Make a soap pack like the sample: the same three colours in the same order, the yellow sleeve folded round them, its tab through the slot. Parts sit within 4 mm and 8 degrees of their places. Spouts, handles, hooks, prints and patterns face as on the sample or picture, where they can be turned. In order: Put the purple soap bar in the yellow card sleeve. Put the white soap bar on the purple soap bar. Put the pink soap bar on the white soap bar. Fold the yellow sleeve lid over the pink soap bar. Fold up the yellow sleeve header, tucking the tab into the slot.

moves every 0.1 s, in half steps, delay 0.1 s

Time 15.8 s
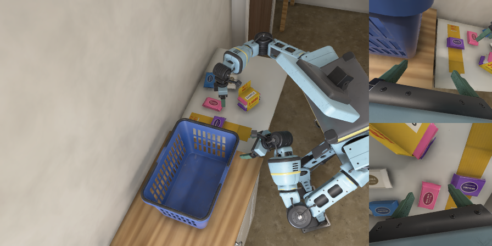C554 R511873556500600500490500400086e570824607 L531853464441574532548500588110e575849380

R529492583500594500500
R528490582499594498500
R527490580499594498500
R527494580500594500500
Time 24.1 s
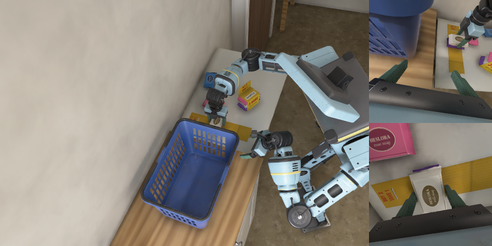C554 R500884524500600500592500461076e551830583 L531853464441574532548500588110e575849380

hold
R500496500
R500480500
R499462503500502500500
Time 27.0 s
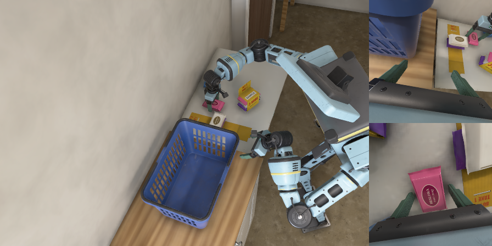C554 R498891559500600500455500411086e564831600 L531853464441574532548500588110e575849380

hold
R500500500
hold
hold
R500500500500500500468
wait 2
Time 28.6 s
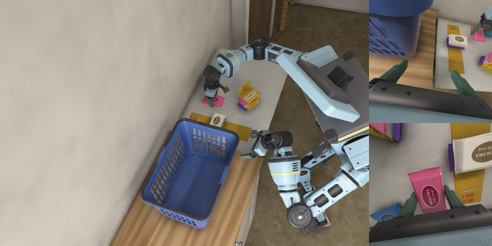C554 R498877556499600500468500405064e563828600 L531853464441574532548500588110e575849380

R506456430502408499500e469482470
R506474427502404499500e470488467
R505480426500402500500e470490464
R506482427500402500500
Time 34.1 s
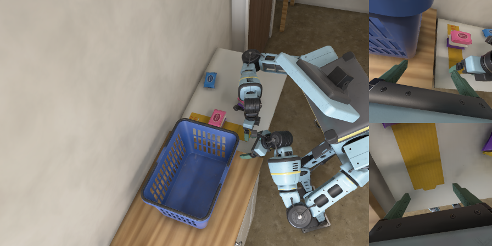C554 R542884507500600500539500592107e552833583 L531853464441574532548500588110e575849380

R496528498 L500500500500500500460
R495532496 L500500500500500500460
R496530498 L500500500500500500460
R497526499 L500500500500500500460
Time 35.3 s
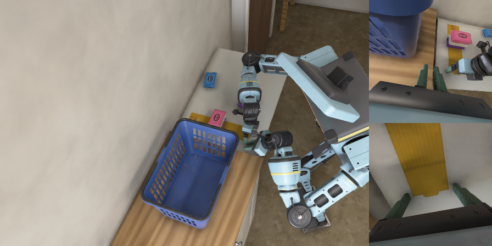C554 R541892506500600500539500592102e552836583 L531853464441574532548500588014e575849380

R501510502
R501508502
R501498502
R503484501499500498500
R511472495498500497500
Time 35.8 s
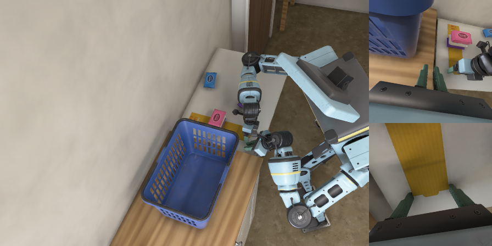C554 R542892506500600500539500592089e552835583 L531853464441574532548500588014e575849380

R521470492
R529470489499500498500
R527468487498500497500 L500500500
R513454494498500494500
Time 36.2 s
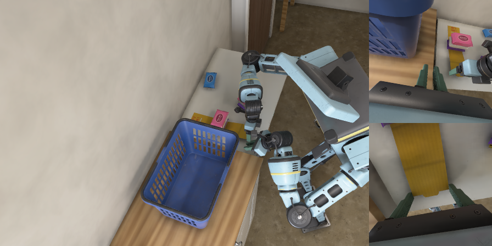C554 R545886505502600499539500592090e551834582 L531853464441574532548500588014e575849380

R494438502497500492500
R476428511496500490500
R463430516496498490500 L499500503
R450434522496498490500 L500504514
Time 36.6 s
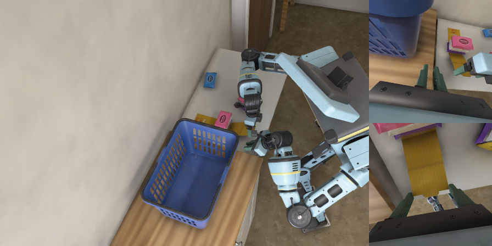C554 R545874505508600497539500592090e550829583 L531853464441574532548500588014e575849380

R442440525495500492500 L499508532501500502500
R436452526496500490500 L500516559502500503500
R434460527496500490500 L499522584503500505500
R442472525496500493500e498482497 L497524599502500506500
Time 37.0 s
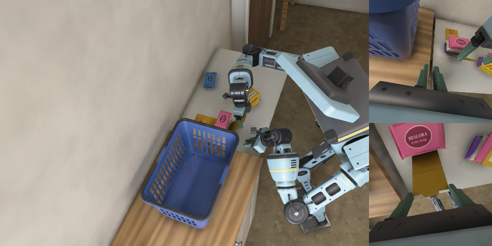C554 R533861510515599494539500592090e550823584 L531854471440573533548500588014e573851386

R455484519498500497500e498488497 L498524605503498505500
R475494509e498492497 L498524605504498507500
R492498503 L498526601504500507500
L494518591503500505500
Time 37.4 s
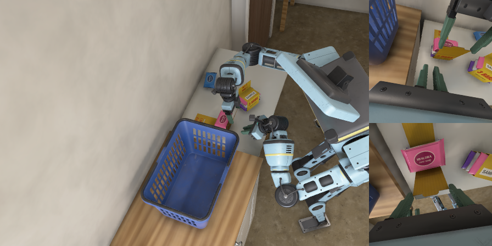C554 R523857514519598492539500592089e550821584 L530860493437570533547500588014e569853405

L490512577503500505500e494496565
L485502555
L483496532
L488496515
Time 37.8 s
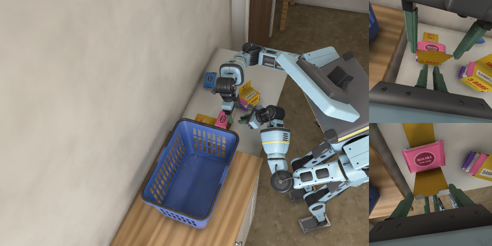C554 R523857514519598492539500592089e550820584 L528863510434567534547500588014e567853419

L496498505
hold
hold
hold
R500500500500500500510
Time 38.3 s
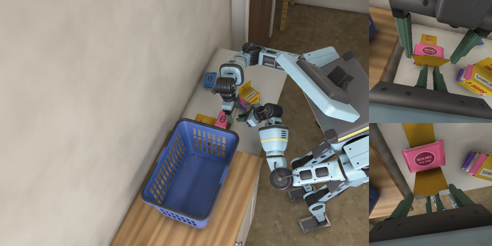C554 R523857514519598492539500592089e550820584 L526862512435567535547500588014e567852421

R500500500500500500508
hold
hold
R490504504
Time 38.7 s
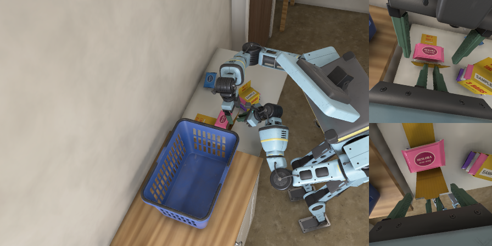C554 R523857514519598492539500592097e550820584 L527862512434567535547500588014e567852421

R476508511
R452516521
R423524532
R405534541
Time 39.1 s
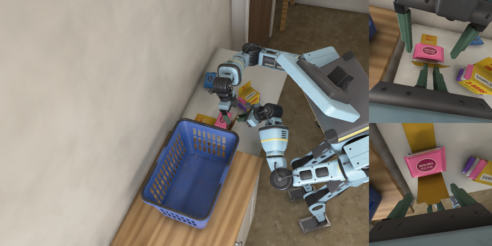C554 R517858516519598492539500592097e550821583 L527862512434567535547500588014e567852421

R404542542
R424554534
R458568520
R487566506 L490500504
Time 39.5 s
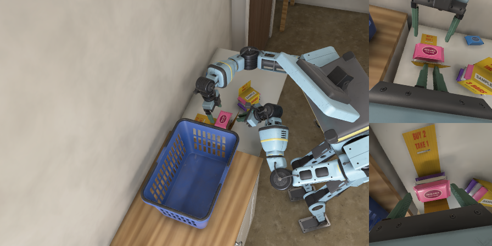C554 R499867524520598492539499592097e547823578 L526862512435567535547500588014e567852421

R508546495 L475500509501500502500
R513522494 L460498516
R508508497 L449494520501500502500
L442496525503500505500
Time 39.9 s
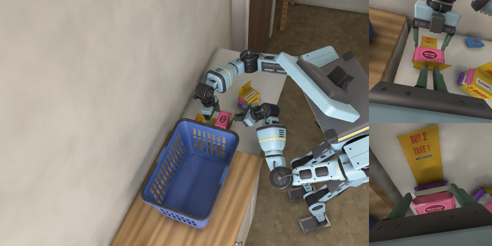C554 R499878525519598493539499592097e548828578 L522862514434567535547500588014e567851423

R500500500 L441506526506500510500
L448516523509500518500e503506508
L459528517513500525500
L473534510513500525500
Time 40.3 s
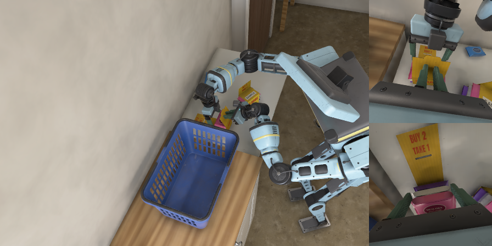C554 R499878525519598493539500592097e548828578 L509863519429560537547500589014e567850426

L489532505511500517500
R492502503 L498524501506500510500
R478504509500500504500
R453508520504500510500
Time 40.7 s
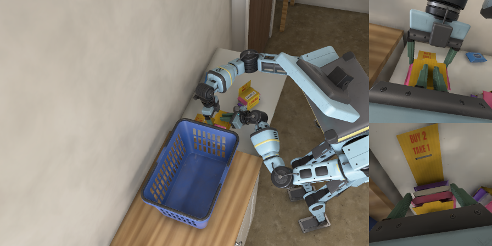C554 R498878525519598493539500592097e548828578 L506870520422547541546500589014e570857425

R427514530507500515500
R409518536506500517500 L500500500
R404518539507500519500
R416516536506500517500
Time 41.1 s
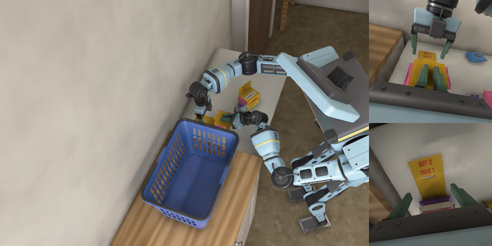C554 R484881530510599496539500592097e545827573 L506870520422547541546500589014e570857425

R441510526506500513500
R465506515504500510500
hold
hold
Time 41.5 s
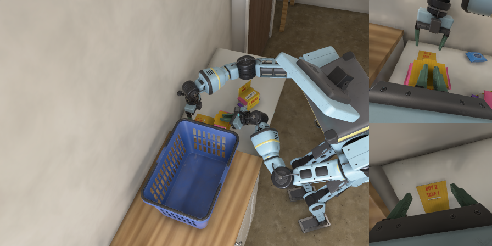C554 R470883536500600500539500592097e542826565 L506870520422547541546500589014e570857425

R500500500
hold
hold
R500516500500500500510 L500502500
R499532503 L498504501
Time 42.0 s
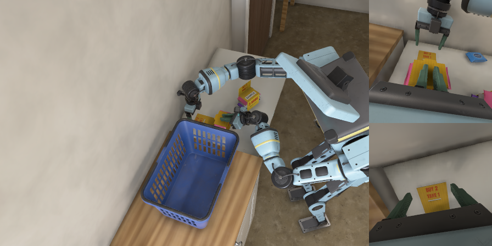C554 R470883536500600500539500592097e542826566 L506870520422547541546500589014e570857425

R499538503
R498534501 L500502500
R500530500
R500524500
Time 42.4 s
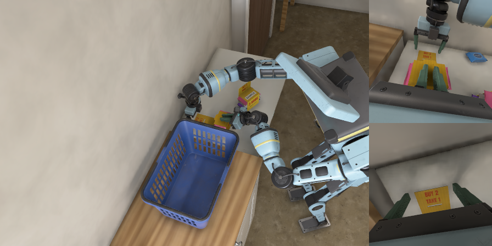C554 R470890537500600500539500592107e543829565 L506870520422546541546500589014e570857425

hold
hold
R498506501499500498500
hold
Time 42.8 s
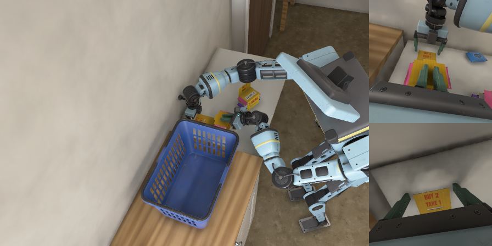C554 R470892537500600501538499592107e543830564 L506870520421546541546500589014e570857425

R498506501
R498506501498500501479
hold
hold
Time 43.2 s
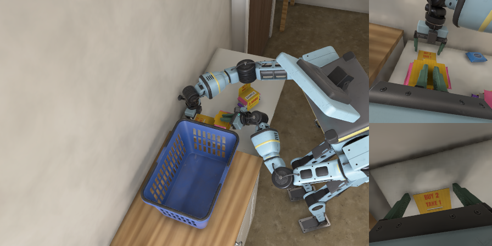C554 R470893537500600501539499592093e542830563 L506870520421546541546500589014e570857425

R499506498
R499504498498500501500
R501494497500500504500
R501478497502500511500
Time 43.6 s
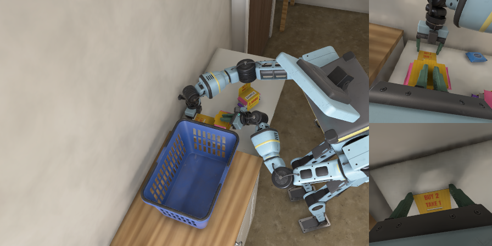C554 R470892537500600501539499592089e542830564 L506870520421546541546500589014e570857425

R507450496503502512500
R515430493503500512500
R526424488503500508500
R535424485
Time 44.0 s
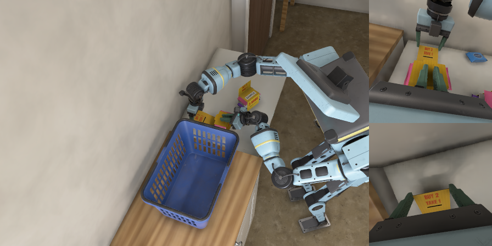C554 R472881536491599505539499592090e544827571 L506870520421546541546500589014e570857425

R547430480
R554438477
R564448474e516476533
R567458472
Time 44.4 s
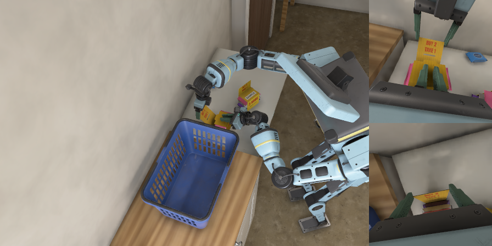C554 R483867532490599505539500592090e547821578 L506870520422546541546500589014e570857425

R562472475500500500500
R553484478501500502500
R541494483502500503500
R535500487503500505500
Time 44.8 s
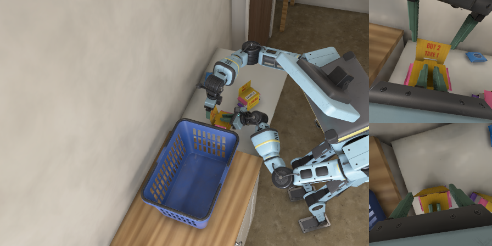C554 R495861526488599505539500592090e549818583 L506870520422546541546500589014e570857425

R527502490503500505500
R522504493502498503500
hold
L502500499
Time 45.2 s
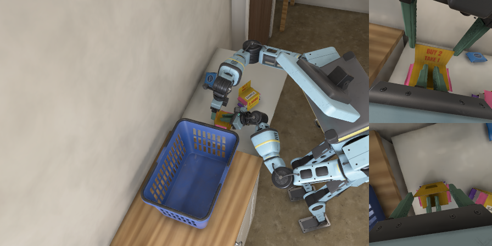C554 R501860524484599507539500592089e551818585 L506870520421546541546500589014e570857425

R500506500 L513488494
L524474489
L535468487
L538476485e495498482
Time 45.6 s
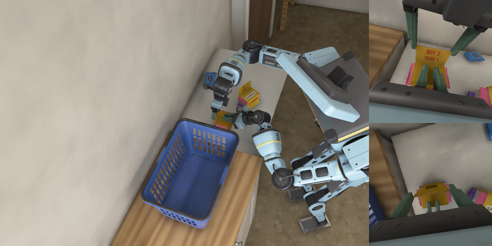C554 R501860524484599507539500592089e551818585 L510867518422547541546500589014e570857423

L524488489
L507496496
hold
hold
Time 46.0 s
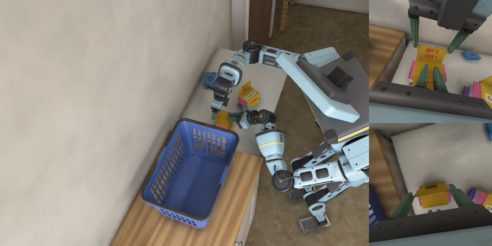C554 R501860524484599507539500592089e551818585 L514864517422547541546500589014e569857420

hold
hold
hold
L499500503
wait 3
R498506501500500500518 L500502500500500500540
L500502500500500500540
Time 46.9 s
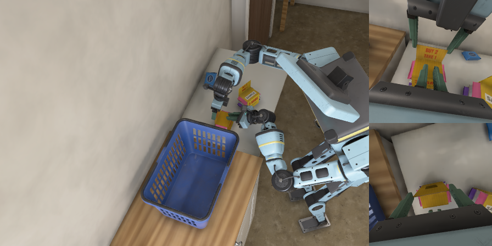C554 R501860524484599507539500592089e551818585 L514864517422547541546500589014e569857421

L500500500500500500540
L500500500500500500540
L500500500500500500535
hold
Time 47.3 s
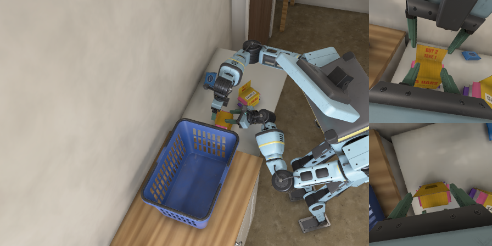C554 R501861524484598507539500592101e551818585 L514864517422547541546500589059e570857421

hold
hold
R500492500 L504498495499500498500
R500476500 L510494486498500497500
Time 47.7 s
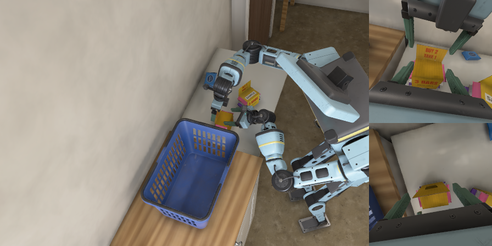C554 R501860524484599507539500592107e551818585 L514864517422547541546500589080e570857421

R503452505 L521486470495500492500
R508430516 L536480451491500486500
R517426539e519460526 L544474442491500482500
R528440563e537458550 L547472440491500482500
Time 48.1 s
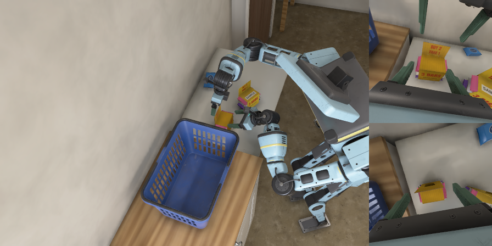C554 R502847528484598507539500592107e552812588 L521860508427556539546500589080e569855414

R529458569e541470554 L541474448490500485500
R524478556e533488541 L529486463493500488500e494488480
R513484532 L515488479496500493500
hold
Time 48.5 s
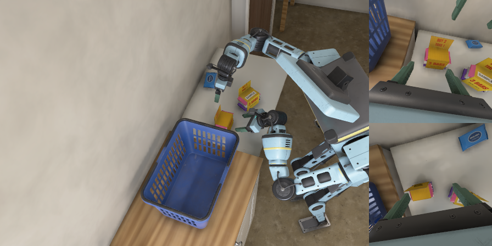C554 R507841540484598506539500592107e559808596 L527856500431563536547500588080e568853410

R501504502
hold
hold
hold
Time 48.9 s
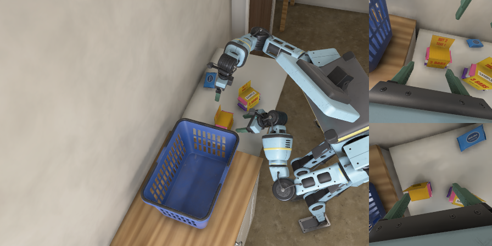C554 R508841540484599507539500592107e560808597 L528856499432564536547500588080e568852410

hold
hold
hold
hold
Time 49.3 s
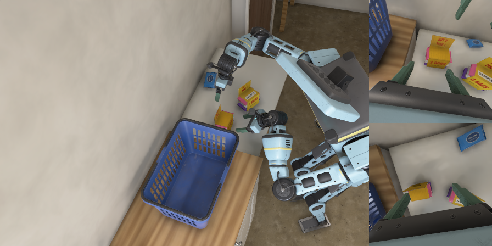C554 R508841540484599507539500592107e560808597 L528856499432564536547500588080e568852410

hold
hold
hold
hold
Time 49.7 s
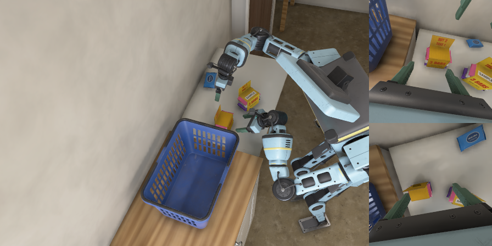C554 R508841540484599507539500592107e560808597 L528856499432564536547500588080e568852410

done
